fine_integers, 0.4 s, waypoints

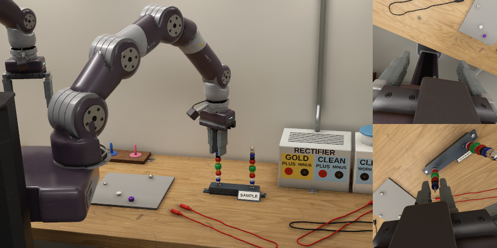R 426 -508 136, 1 0 -100, -66 -75 0, 20. L 351 -4 316, 0 0 -100, 0 -100 0, 94. Base. Camera -1230 -461 823, 94 2 -34, 1 -100 -3
42594,-50767,13607,29404,-11000,114,2050,35055,-371,31634,-31395,1,31,9400,0,0,0

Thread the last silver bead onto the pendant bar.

42585,-50827,14445,29398,-10999,129,2050,35062,-365,31632,-31406,1,15,9400,-3,2,1
